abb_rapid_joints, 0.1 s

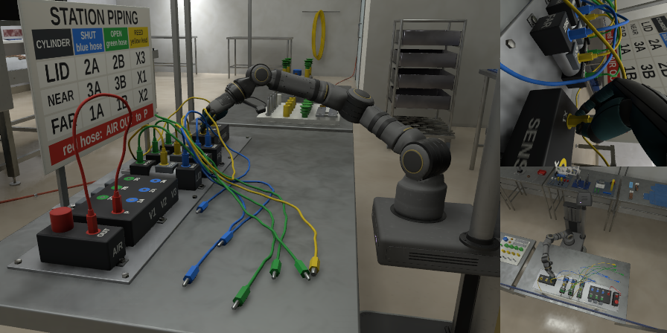R joints 45 66 96 65 -59 50 -53, 671 31 66, 56 -9 -83, 41 90 17, 0, tips 4 34 103, 14 50 106, 5 38 53. Torso joints 350. Base. Camera 295 1216 357, 19 -93 -31, -98 -20 0
MoveAbsJ [45.5,65.8,96.4,65.2,-58.7,50.0,-53.1], vmax, fine, tool0;
g_MoveTo 0.0;
Set_thumb [4.2,33.6,102.5];
Set_index [14.1,50.5,105.8];
Set_middle [5.4,37.9,52.6];
Set_torso [349.6];
Set_base [0.0,0.0,0.0];

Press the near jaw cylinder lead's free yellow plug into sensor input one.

MoveAbsJ [45.1,65.6,95.9,64.6,-58.9,50.6,-53.1], vmax, fine, tool0;
Set_thumb [15.8,61.6,87.9];
Set_index [19.3,18.2,87.6];
Set_middle [5.4,38.0,52.6];
Set_base [0.0,-0.1,0.0];
